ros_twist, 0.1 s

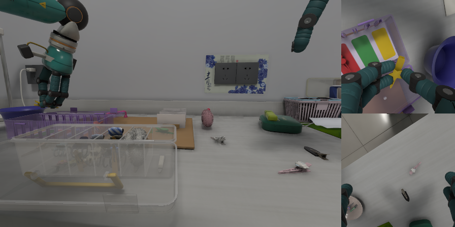R 438 -33 942, 0 0 -100, 0 100 0, 126, tips 0 -75 146, 12 74 147, -12 74 147. L 340 585 842, -20 37 -91, -7 92 39, 9, tips 0 13 145, 12 -12 147, -12 -14 147. Base. Head 34 10. Camera 163 52 884, 81 56 -17, 56 -83 0

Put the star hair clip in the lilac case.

right_twist: {linear: {x: 0.000, y: 0.000, z: 0.000}, angular: {x: 0.00, y: 0.00, z: 0.00}}
right_gripper: {position: 0.126}
right_thumb: {thumb_x: 0.000, thumb_y: 0.000, thumb_z: 0.000}
right_index: {index_x: 0.000, index_y: 0.000, index_z: 0.000}
right_middle: {middle_x: 0.000, middle_y: 0.000, middle_z: 0.000}
left_twist: {linear: {x: -0.087, y: -0.029, z: -0.009}, angular: {x: 0.44, y: -0.30, z: 0.90}}
left_gripper: {position: 0.000}
left_thumb: {thumb_x: 0.000, thumb_y: 0.000, thumb_z: 0.000}
left_index: {index_x: 0.000, index_y: 0.000, index_z: 0.000}
left_middle: {middle_x: 0.000, middle_y: 0.000, middle_z: 0.000}
cmd_vel: {linear: {x: 0.000, y: 0.000}, angular: {z: 0.00}}
head: {pan: 0.00, tilt: 0.00}
